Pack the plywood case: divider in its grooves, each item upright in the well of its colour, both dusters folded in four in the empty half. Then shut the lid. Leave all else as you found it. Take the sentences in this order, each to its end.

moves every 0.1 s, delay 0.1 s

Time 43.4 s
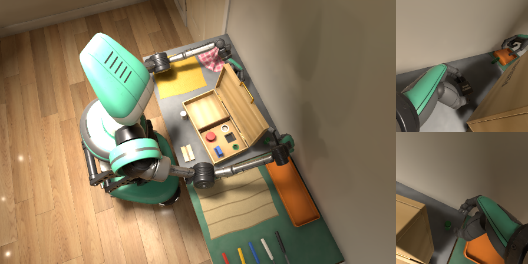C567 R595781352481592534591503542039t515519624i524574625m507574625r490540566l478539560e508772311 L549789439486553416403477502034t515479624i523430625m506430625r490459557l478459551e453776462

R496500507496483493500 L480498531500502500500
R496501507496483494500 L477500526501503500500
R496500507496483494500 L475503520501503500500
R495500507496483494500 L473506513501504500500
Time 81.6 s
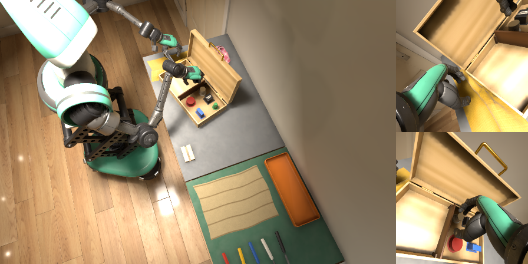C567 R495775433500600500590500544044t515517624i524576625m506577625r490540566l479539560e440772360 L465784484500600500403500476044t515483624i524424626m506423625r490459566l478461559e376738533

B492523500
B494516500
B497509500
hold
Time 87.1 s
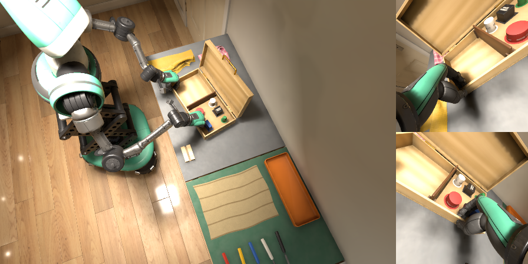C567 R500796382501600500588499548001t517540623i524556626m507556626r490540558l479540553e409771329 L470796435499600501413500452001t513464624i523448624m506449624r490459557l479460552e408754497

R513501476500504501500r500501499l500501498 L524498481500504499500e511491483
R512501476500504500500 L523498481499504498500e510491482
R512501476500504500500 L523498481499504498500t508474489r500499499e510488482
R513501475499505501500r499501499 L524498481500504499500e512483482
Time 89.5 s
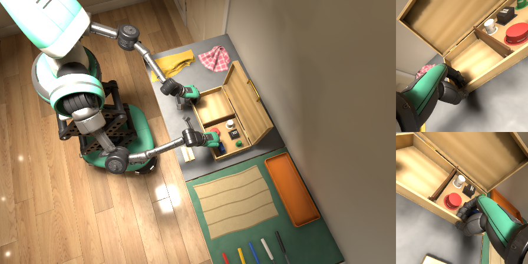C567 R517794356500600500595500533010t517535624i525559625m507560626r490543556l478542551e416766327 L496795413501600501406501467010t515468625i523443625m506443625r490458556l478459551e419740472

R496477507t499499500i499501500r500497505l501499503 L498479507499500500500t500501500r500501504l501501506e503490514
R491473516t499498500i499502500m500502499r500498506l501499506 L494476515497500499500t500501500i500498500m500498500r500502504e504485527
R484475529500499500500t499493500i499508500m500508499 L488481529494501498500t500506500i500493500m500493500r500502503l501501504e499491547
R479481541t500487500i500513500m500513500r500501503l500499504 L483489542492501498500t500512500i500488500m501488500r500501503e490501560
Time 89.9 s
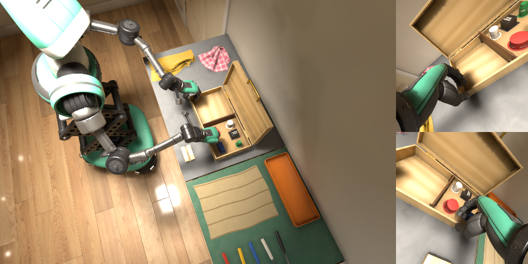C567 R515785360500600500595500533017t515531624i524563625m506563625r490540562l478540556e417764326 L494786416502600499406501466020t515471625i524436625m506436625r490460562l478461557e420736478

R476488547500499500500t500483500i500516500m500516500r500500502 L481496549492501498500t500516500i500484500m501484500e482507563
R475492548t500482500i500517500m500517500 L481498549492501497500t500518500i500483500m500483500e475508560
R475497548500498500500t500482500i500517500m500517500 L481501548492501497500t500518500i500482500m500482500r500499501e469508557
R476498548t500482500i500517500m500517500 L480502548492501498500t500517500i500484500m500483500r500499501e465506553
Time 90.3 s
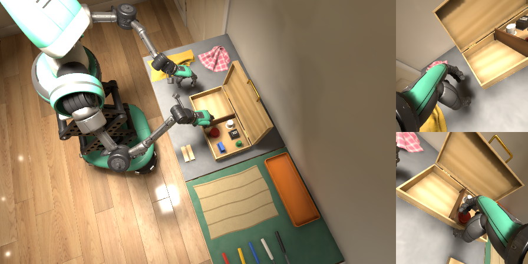C567 R505780379500600500594500534053t515513624i524581626m506581625r490540566l478539560e418767329 L487783435506599488405502468054t515487625i524419625m507419625r490461564l479461559e413738505

R475501549500498501500 L480503549493501498500i500489500r500499501e461504549
R475503549 L481503549493501498500e457501545
R476504549500499500500 L481503548492501497500r500500501e453498540
R475504549500498500500 L481504548492501497500e451496536
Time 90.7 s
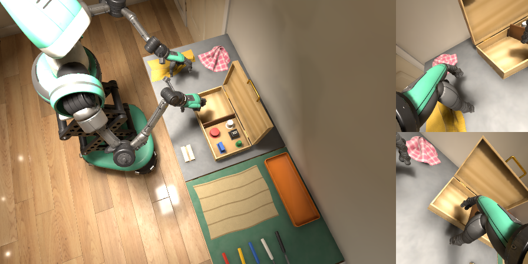C567 R494780400500600499593500536087t515495624i524598626m507598625r490540566l478539560e421771337 L478784456510597477405502469088t515504625i524402625m507402625r490460565l479461559e396739527

R475504548 L481505548493501498500e450493532
R475505548500499500500 L481505548493501498500e450491526
R476505548501498500500 L482503548493501497500e450487522
R476505548 L481504546493501497500
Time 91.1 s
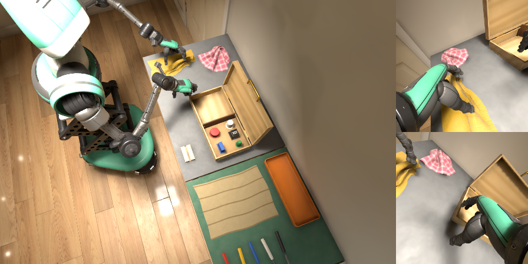C567 R483783422500600499593500538088t515495624i524598626m507598625r490540566l478539560e423774349 L470786477514593466405503470088t515505625i524402625m507402625r490460566l479461559e374736541

R475506548500499500500 L484504540494501498500
R475505549500498500500 L488503532495501498500
R476506548 L494501519497500499500
R476505547 L498501506
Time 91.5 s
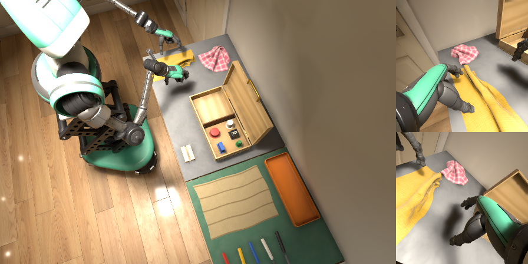C567 R473785443500600499592500540088t515495624i524598626m507598625r490540566l478539560e424777364 L463787494517589457404504471088t515505625i524402625m507402625r490460566l479461559e357731546

R478505542500499500500e506497528
R482504534500498499500e513491517 L500500499
R490502519e510493508
Re503497502
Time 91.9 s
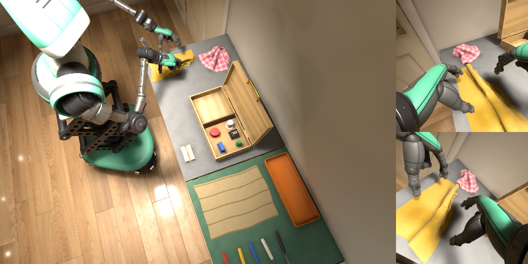C567 R463788461501600499591500542088t515495624i524598626m507598625r490540566l478539560e427776377 L463787495517588456404504471088t515505625i524402625m507402625r490460566l479461559e356730546

R500500500501500501500
hold
R500502499 L500502500
R500511500 L500510501
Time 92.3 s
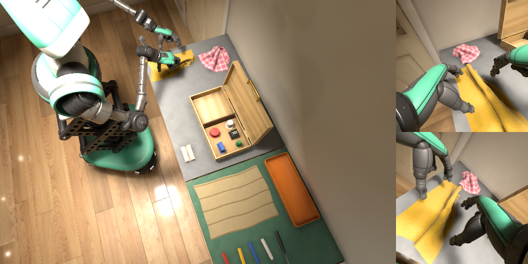C567 R463788463500600500591500542088t515495624i524598626m507598625r490540566l478539560e428775377 L463787495517588456404504471088t515505625i524402625m507402625r490460566l479461559e356730546

R500521501500501499500 L499520501
R499527501 L499527501
R499529501 L500529501
R500525500 L500524500
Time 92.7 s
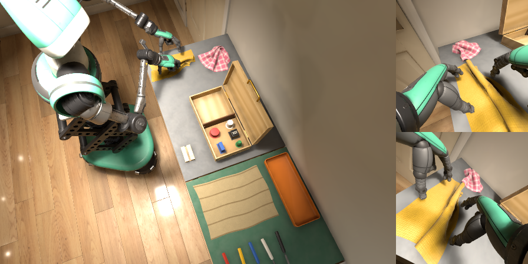C567 R462796463501600500591499541088t515495624i524598626m507598625r490540566l478539560e425777375 L463795496517588456404504471088t515505625i524402625m507402625r490460566l479461559e357733546

R500519500 L500517500501500500500
R500510500500501500500 L500510500
R499505500 L500504499
R499503500500500500500
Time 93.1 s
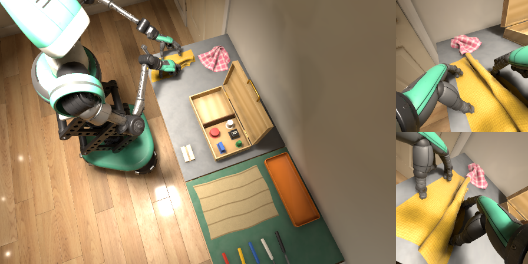C567 R462804463501600500591499541088t515495624i524598626m507598625r490540566l478539560e423778373 L463803496517589457404504471088t515505625i524402625m507402625r490460566l479461559e358737544

L500502500
R500502500 Lm499499501
R501502498
R504502491t501500500 L499502500
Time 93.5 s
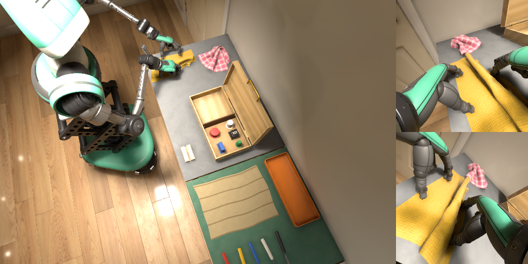C567 R462804463501600500591499541088t514495624i524598626m506598625r490540566l478539560e423779373 L463803496517589457404504471088t515505625i524402625m507402625r490460566l479461559e358737544

R508501482500501500500 Lt499500499
R511502477500502500500
R512501477i500500499 L500501500
R511501477499501500500t499500500
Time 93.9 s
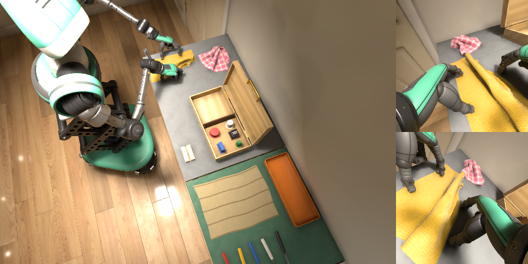C567 R465805456501600500592499539088t516495624i524598626m507598625r490540566l478539560e423779368 L463802496517589457404505471088t515505624i524402625m507402625r490460566l479461559e357737544

R511501477499502500500i500501500 L500502500m499499500
R511502478 Lt500500501
R511502478500501501500t498501500m499500500
R511501477500502501500i500499500
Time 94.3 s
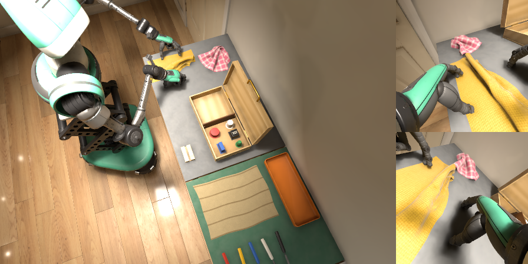C567 R470805447501600500592499538089t516495624i524599625m507599625r490540566l478539560e422778360 L463802496517589457404505471088t515505624i524402625m506402625r490460566l479461559e357737544

R511502477m498500501
R511502477 Lm499498500
R511502479499502500500
R507502486
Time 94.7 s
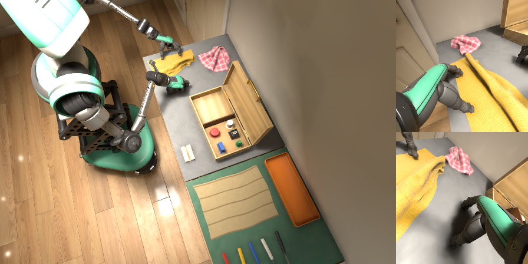C567 R474804437501600500593499536088t515496624i524598625m506599625r490540566l478539560e422776352 L463802496517589457404504471088t515504625i524402625m506402625r490460566l479461559e358737544

Rm499499500
Rm499498500
Lt500501499
R500500500500499501500t499504500i500497500m499497500 L500500500
R498490502500497501500t500509500i500491500m500491500 L502490501501503500500
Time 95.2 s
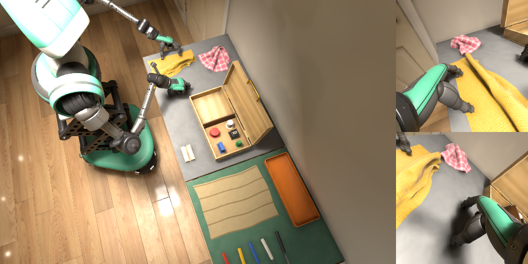C567 R475804435502600500594499535088t515495624i524598625m506599625r490540566l478539560e421776350 L463802496517589457404504471088t515504625i524402625m506402625r490460566l479461559e358736544

R496478506500494500500t500513500i500488500m500488500 L505478502502507499500t500497500i500503500m499502500
R492469511500489500500t500512500i500488500m501488500 L509473503504512498500t500491500i500508500m500509500
R488468514499485500500t500512500i500488500m500488500 L511476504506515498500t500486500i500512500m501512500
R486475517499483500500t500501500i500499500m500496500 L513483504506517498500t500487500i500511500m501512500
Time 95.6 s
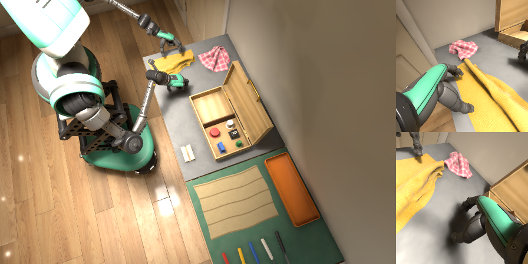C567 R474796438501600500590499544063t515508624i524585625m506587625r490540566l478539560e424775351 L465795497514590458402507481082t515501624i524406626m505404625r490460566l479461559e359733545

R485484519500482500500t501509500i500496500m500497500r500500499l501501499 L513489503506517498500t500487500i500511500m500512500
R484491520500481500500t501500500m500498500r500500501l501500500 L512494502507517498500t500495500i500510500m500511500
R484496520500481501500t500503500i500495500m500495500r500500501 L512496502507517498500t500496500i500505500m500505500
R483500520500481501500i500499500m500499500 L512497503506518498500t500497500i500503500m500504500
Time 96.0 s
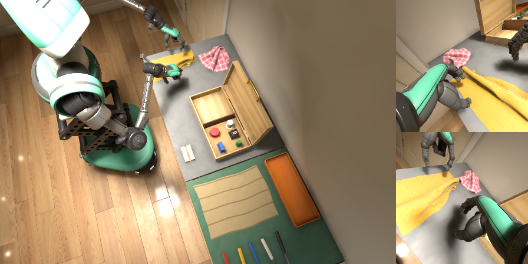C567 R467788446501600499575499566049t515516624i524579625m506581625r490540566l479539559e429773355 L470790498506593464401510508051t515486624i524420626m506420625r490460566l479461559e365730545

R483501520501482500500t500511498i500496499m500496499r500500498l500500499 L512499502506518497500t500501500m500501500
R483501520501482500500t500501500i500499500m500498500r500500499l500501500 L512500502507517497500t500493499i500505499m500505499r500500499l500500499
R483501519500481500500t500504500i500497500m500497500 L512501502507517498500t500499500i500501500m500501500r500499500l500500501
R483501520500481500500t500496501i500501501m500500501r500500501l500500501 L512500502506517498500t500495500i500502500m500503500l501500500
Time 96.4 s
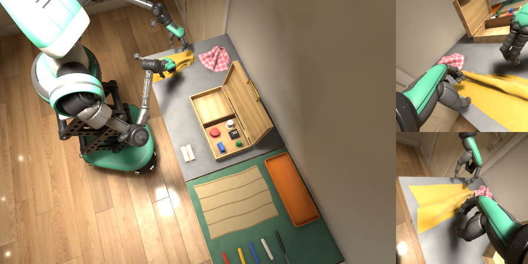C567 R460789455501600500553500585040t515521624i524576625m506577625r490540565l479539559e431772358 L475790500501596472407511534045t515484624i524424625m506424625r490460566l479461559e372732543

R483501520500482500500i500501500 L512500501506517497500t500501500i500498500m500498500r500500501l500500501
R483501520500482500500i500501500 L512500502507517497500t500501500i500499500
R483501520500481501500t500499500 L512500502507518498500m500498500
R483502520500481501500 L512500502507517498500
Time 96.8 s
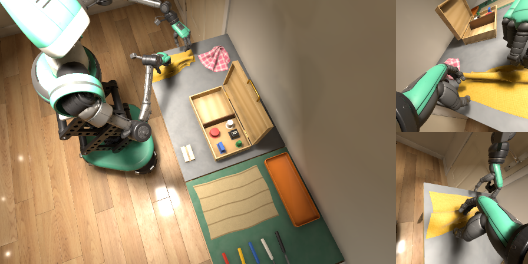C567 R452789464501600499528500596044t515517625i524576625m506577626r490540566l479539560e433771364 L480790501499598482419510558043t515482624i524424625m506424625r490460566l479461560e381734538

R483501520501482500500 L511500502507517497500
R483501519501482500500 L511500502507517497500
R483501519500481500500 L511500501506517498500
R482502520500481500500 L512500501506517498500e524494483
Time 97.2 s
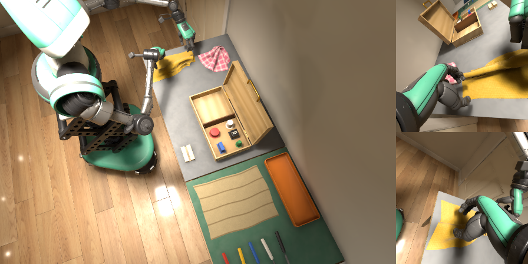C567 R445790472501600500500500600044t515517625i524576625m506577626r490540566l479539560e436770371 L485790502499600492438505578044t515482624i524424625m506423625r490460567l478461560e391735532

R483501520500482500500 L511500502506516498500
R483501520500482500500 L506500502504510499500
R484501519500483500500
R489500511500489500500 L500499500
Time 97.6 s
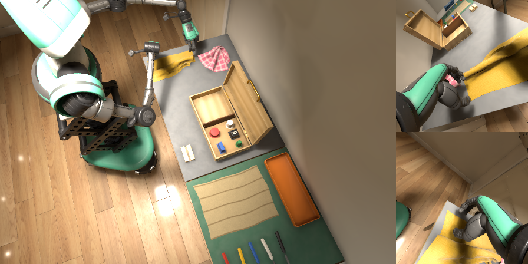C567 R438791481501600500472500596044t515517625i524576625m506577626r490540566l479539560e437767381 L490790503500600499457500590044t515483624i524424625m506423625r490460567l478461560e400733526

R496500503
hold
hold
hold
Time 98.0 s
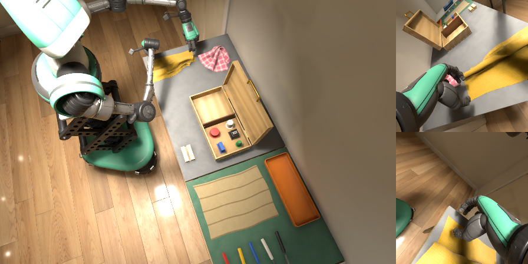C567 R435791484501600500462501593044t515517625i524576625m506577626r490540566l479539560e437766385 L490790503500600500457500590044t515483624i524424625m506423625r490460567l478461560e400733525

hold
R500505500 L499505500
R500515498500501500500 L499515500
R501523497 L500523500
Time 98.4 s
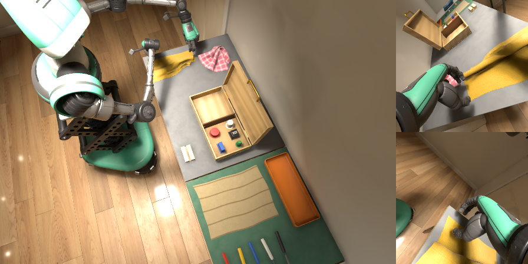C567 R435792484501600500463500593044t515517625i524576625m506577626r490540566l479539560e437767385 L490791503500600500456500590044t515483624i524424625m506423625r490460567l478461560e400733525

R501526497 L500525500501500499500
R500524499 L499522499
R500520499 L499519500
R500514500 L500513500
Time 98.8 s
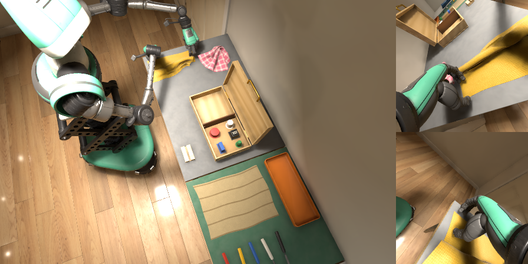C567 R435803483500600500463501593044t515517625i524576625m506577626r490540566l479539560e435770382 L490801503501600500457500590044t515483624i524424625m506423625r490460567l478461560e400738523

R500509499 L499508500
R500507499 L499507501
R501506499t500501500 L500506501t501500501
R501505499 Li500498501
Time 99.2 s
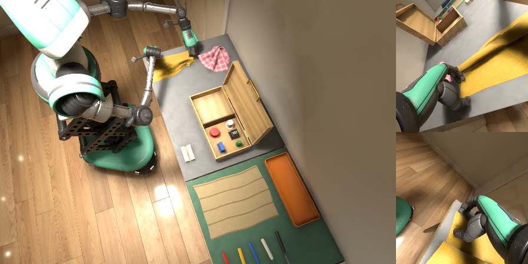C567 R435804483501600500463500593044t515517624i523576625m506577626r490540566l479539560e434770382 L490803503502600500456501590044t514483624i523425625m506424625r490460567l478461560e401739522

R501504499 L499505501m500499501
R501503500t500505500i500495500m500495500 L499504501t500495500i500504500m500504500
Lt500495500i500505500
Rm500494500 Lt500494500i500506500m500505500
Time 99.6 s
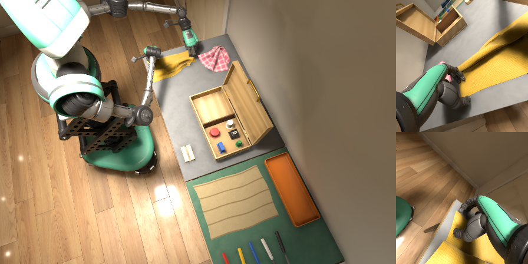C567 R435804483501600500463500593044t515517624i523576625m506576626r490540566l479539560e434770382 L490803503501600500457500590043t515482625i523425626m506424625r490460567l478461560e401738522

R500503499t500501500i500495500m500494500 L499503501m500505500
Ri500495500m500494500 Lt500494499i500501499m500505500
Ri500495500m500494500 Lt500494499m500505500
Ri500494500m500494500 L499504501t500495500m500505500
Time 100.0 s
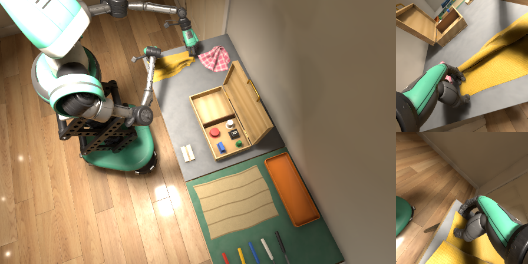C567 R435804483501600500463500593038t515517624i524572626m506568626r490540566l479539560e434770382 L490803503501600500457501590034t515477625i524426626m506431625r490460567l478461560e401738522

Ri500493500m500494500 Li500499500m500505500
R501503499t500501500i500493500m500494500 Lt500496500i500499500m501500500
Ri500491499m500494500 Lt500494500m500499500
Ri500490499m500494500 Li500499500
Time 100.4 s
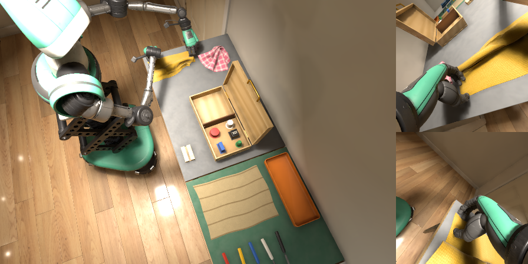C567 R435804483500600500463500593033t515517625i524570627m506561626r490540566l479539560e434770382 L490803503501600500457500590031t515474625i524425625m506432626r490460567l478461560e401738522

Ri500490499m500494500 L499503501t500494500
Ri500491499m500494499 Lt500493499
Ri499490499m500494499 Lt500492499
Ri499490499m500494500
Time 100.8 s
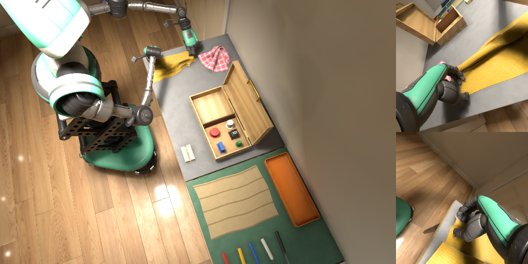C567 R435804483500600501463500593026t515517625i525564627m506553626r490540566l479539560e434770382 L489802503501600501456500590029t515471625i524425625m506430626r490460567l478461560e401738523

Ri499490499m500495500 Lt500493499
Ri499488498 Lt500493499
Ri499488498
Rt500505500i499491498 Lt500494499
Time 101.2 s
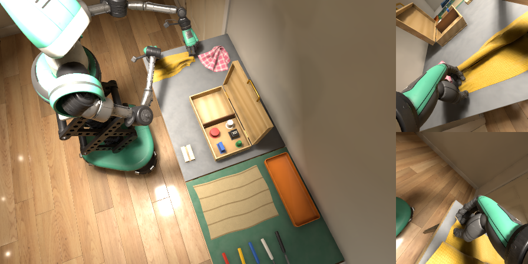C567 R435804483500600501463500593019t515518625i525557627m506547626r490540566l479539560e434770382 L489803503501600501457500590024t515466625i524425625m506430626r490460567l478461560e401738523

Rt501519497i497490496m499494496r500500498l500500498 Lt500494499
Rt503531492i496488495m498488493r500500497l501500497 Lt500495500
R500503500t504539486i495486493m498485490r500500497 Lt501495500
R500502501500501500500t504531487i496488494r500500497l501501497 L500504500t501494499
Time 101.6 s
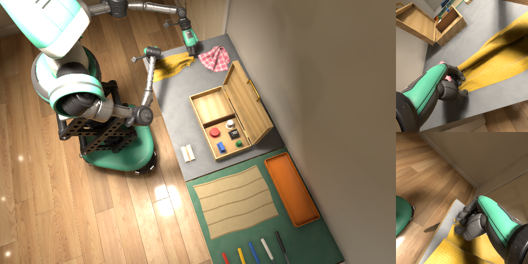C567 R435805482501600500463501593000t515529623i522544623m505541622r490540564l479539558e434770381 L489802503501600501457500590021t514464625i524425625m506431625r490460567l478461560e401738522

R499502501t504532487i495488493m498490493r500500497 Lt500491499
Rr500500497l500500498 L500504499
R500503501t504532486r500500497l500500498 L500503499t500492499
Rt504533486i495488494l500500498 Lm500501499
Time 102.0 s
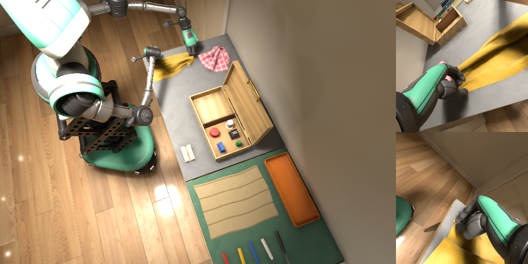C567 R435805483501600499464501593000t515531623i523543623m506541622r490540561l479540555e434770381 L489802503501600501456500590019t515461626i524425625m506431626r490460567l478461560e401738522

Rr500501497l500501498 Lt502482493i499508499m500510497r500500498l501500498
Rl500501498 Lt503469487i499515498m499515495r500500497l501500497
Rl500501498 Lt505464481i498518496m499518493r500500497
R500502500r500501499 Lt503473485m499515494r500500497l501500497
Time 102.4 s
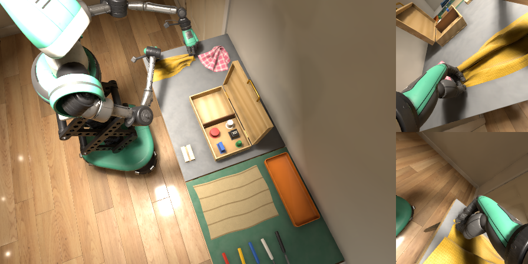C567 R435805483501600499464501593000t515531623i522543623m506541622r490541558l478541552e434770382 L489803503501600501457500590000t516448622i523431624m506437624r490460565l479461558e401738522

Rl500501499 L500504501r500500497
Rr499501499 Lt503474485i499514496m500516493r500500497l501500497
Rr499501499 Lr500500497
Rr500502499 Lr500500497l500500498
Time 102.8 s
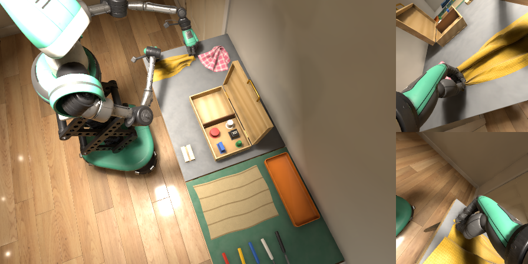C567 R435805483501600499464501593000t515532623i522543623m506542622r490542556l478542551e434770381 L489803503501600500457500590000t516444621i523432625m505437624r490460561l479461555e401738522

Lr500499497l500499498
Rr500501500
R500496501 L500497500l500499499
R500484501 L499485500r499499499l500499499
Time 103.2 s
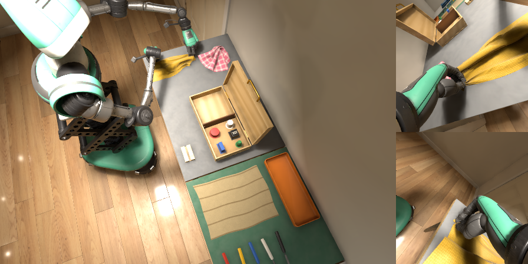C567 R435805483501600499464501593000t515532623i522543623m506542622r490543556l478542551e434770381 L489803503501600500457500590000t517444622i524432625m506437624r491459558l479460552e401739522

R500471500 L499471501r499499499
R500462499 L498461500l500499499
R499457499500499500500 L498457499r500499499
R498453500 L499454500e498480508
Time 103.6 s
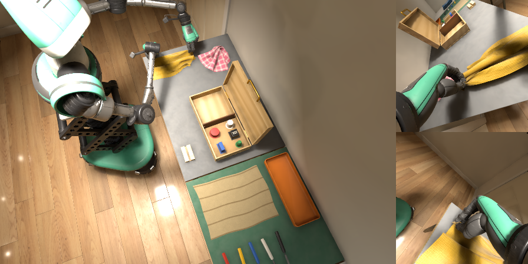C567 R436794483501600500464501593000t515532623i522543623m506542623r490543556l478542551e437768383 L489792503501600501456500590000t517444622i524432625m506437624r490459557l479459551e399735526

R498452500 L499452501r500499499e500478507
R498452500 L499452500r500499499e500479505
R497451499e516476512 L499453500
R497451499e521469509 L499452499499500501500
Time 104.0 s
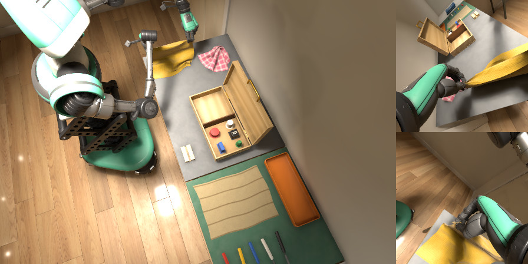C567 R435773483501600500464500593000t515532623i522543623m506542623r490543556l478542551e442761388 L489771503501600501456500590000t517444622i524432625m506437624r490458556l478459551e398726529

R498452499500499500500e523463507 L499451500
R498452500e522459506 L499452500
R498454500e517460506 L499454500
R497458500e513462504 L499458500
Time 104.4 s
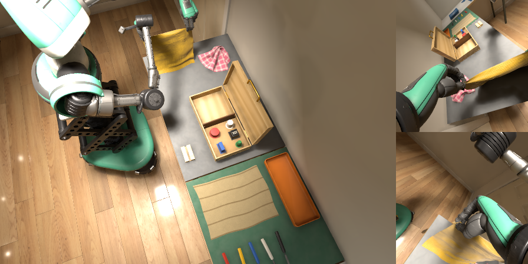C567 R434751483501600500463500593000t515532623i522543623m506542623r490543556l478542551e451745391 L488750503500600500456500590000t517444622i524432625m506437624r490457556l478459551e399717529

R497470499e509470502 L499469500
R499487499e505485500 L500486499
R500497500
hold
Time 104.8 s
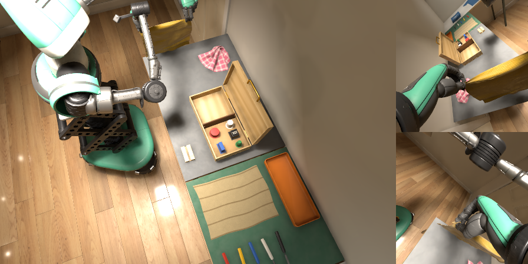C567 R433738483501600500463500593000t515532623i522543623m506542623r490543556l478542551e455733392 L488737503500600500456500590000t517444622i524432625m506437624r490457556l478459551e401711528

hold
hold
hold
R499500499
